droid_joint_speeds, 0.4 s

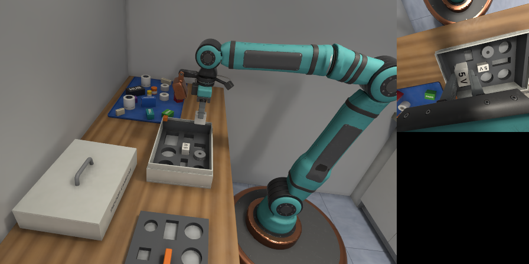R joints -7 -17 113 0 84 -7, 476 46 984, 0 -1 -100, -23 97 -1, 27. Base. Camera 322 850 1442, 16 -82 -55, -96 -26 12

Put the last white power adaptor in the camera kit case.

[-0.06, -0.02, 0.09, 0.00, -0.06, 0.06, 0.81, 0.000, 0.000, 0.000]
